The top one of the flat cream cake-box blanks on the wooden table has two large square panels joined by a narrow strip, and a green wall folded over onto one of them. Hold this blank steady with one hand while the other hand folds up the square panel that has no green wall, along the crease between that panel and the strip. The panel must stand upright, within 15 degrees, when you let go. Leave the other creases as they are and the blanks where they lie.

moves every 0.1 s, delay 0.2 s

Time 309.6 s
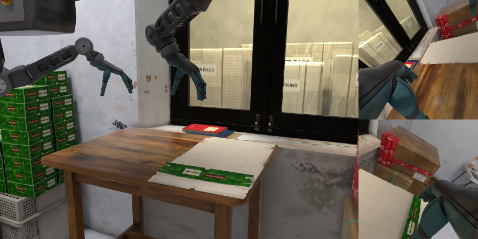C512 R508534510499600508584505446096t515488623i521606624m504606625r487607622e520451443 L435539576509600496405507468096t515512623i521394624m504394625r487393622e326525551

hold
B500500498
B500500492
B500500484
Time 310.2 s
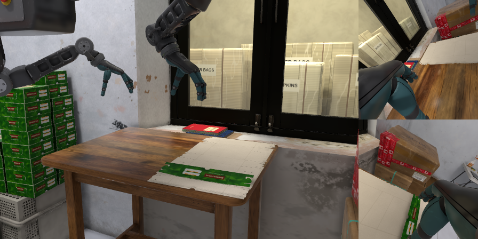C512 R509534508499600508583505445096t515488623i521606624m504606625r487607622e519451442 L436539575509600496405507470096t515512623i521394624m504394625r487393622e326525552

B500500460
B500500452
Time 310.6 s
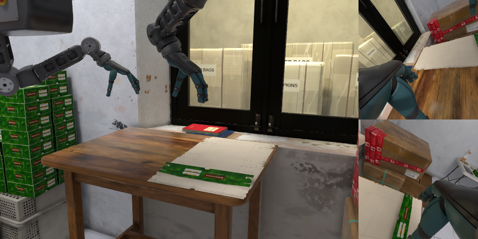C512 R510534496500600508577505437096t515488623i521606624m504606625r487607622e514451430 L444539569508600495402507479096t515512623i521394624m504394625r487393622e332525557

B500500434
B500500428
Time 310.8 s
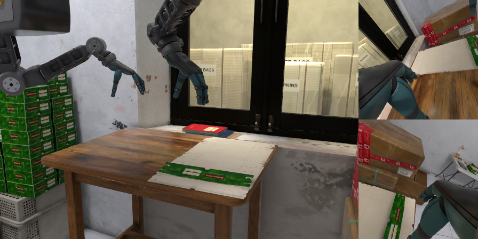C512 R510534486500600508572505431096t515488623i521606624m504606625r487607622e509451421 L450539564508600495401507487096t515512623i521394624m504394625r487393622e337525560

B500500424
B500500420
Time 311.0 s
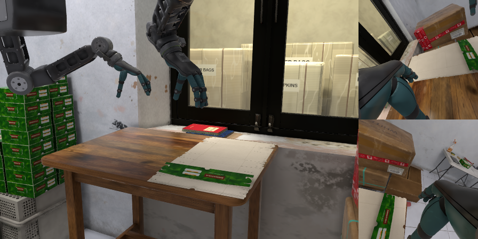C512 R508534474501600508565505424096t515488623i521606624m504606625r487607622e502451409 L457539558507600494400507497096t515512623i521394624m504394625r487393622e344525565

B500500417
B500500414
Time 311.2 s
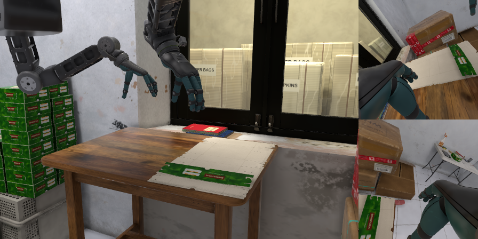C512 R506534460502600508556505417096t515488623i521606624m504606625r487607622e492451397 L464539549506600493401507508096t515512623i521394624m504394625r487393622e352525569

B500500413
B500500412
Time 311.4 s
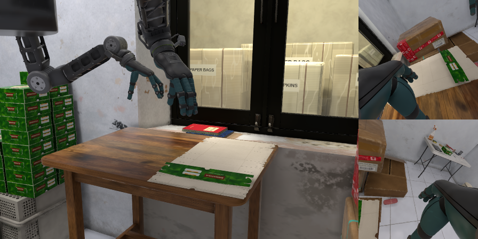C512 R501534446503600507546505411096t515488623i521606624m504606625r487607622e480451385 L470539539505600492402507520096t515512623i521394624m504394625r487393622e361525572

B500500412
B500500413
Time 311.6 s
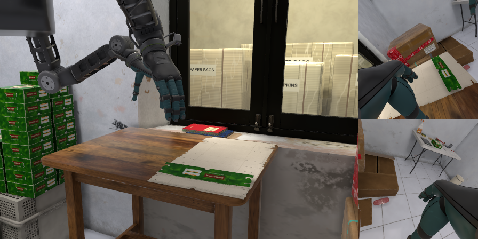C512 R494534431504600507534505406096t515488623i521606624m504606625r487607622e466451373 L475539528504600492406507532096t515512623i521394624m504394625r487393622e371525574

B500500415
B500500417
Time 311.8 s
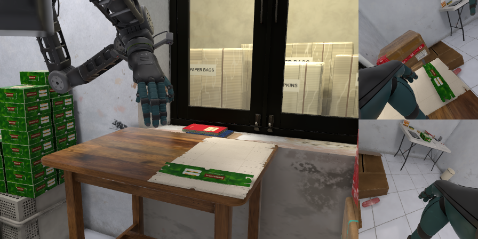C512 R485534418505600507522505403096t515488623i521606624m504606625r487607622e450451364 L479539516503600491410507544096t515512623i521394624m504394625r487393622e382525575

B500500420
B500500423
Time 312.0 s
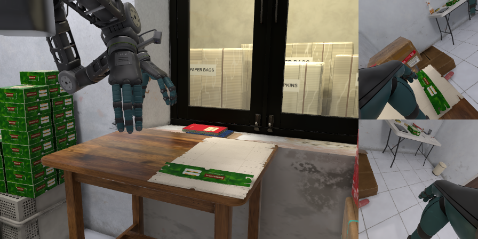C512 R476534406505600506510505401096t515488623i521606624m504606625r487607622e434451357 L481539504502600491416507555096t515512623i521394624m504394625r487393622e392525575

B500500428
B500500433
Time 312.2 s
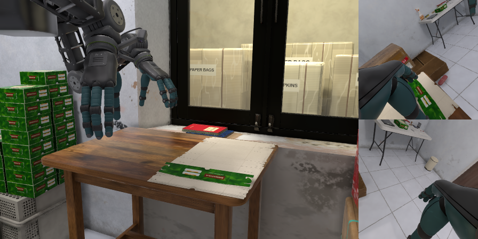C512 R465534396506600505498505400096t515488623i521606624m504606625r487607622e418451352 L482539493501600491423507564096t515512623i521394624m504394625r487393622e402525573

B500500440
B500500446
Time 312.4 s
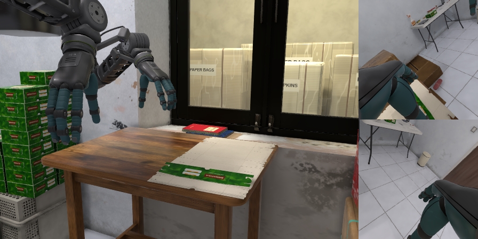C512 R455534388507600505488505401096t515488623i521606624m504606625r487607622e403451349 L482539483500600491430507571096t515512623i521394624m504394625r487393622e410525571

B500500453
B500500459
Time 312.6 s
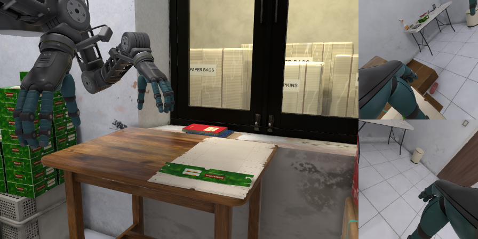C512 R446534383507600504480505402096t515488623i521606624m504606625r487607622e390451348 L480539475499600491436507577096t515512623i521394624m504394625r487393622e417525568

B500500467
B500500475
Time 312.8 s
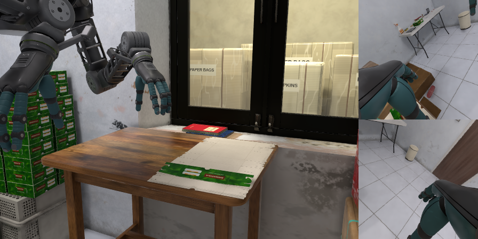C512 R438534379507600504473505404096t515488623i521606624m504606625r487607622e380451348 L479539468499600491442507581096t515512623i521394624m504394625r487393622e422525566

B500500484
B500500492
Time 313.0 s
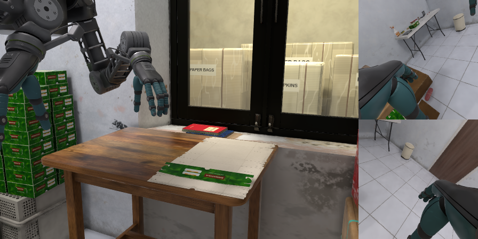C512 R433534376507600503469505405096t515488623i521606624m504606625r487607622e372451348 L478539464498600491445507584096t515512623i521394624m504394625r487393622e426525564

hold
hold
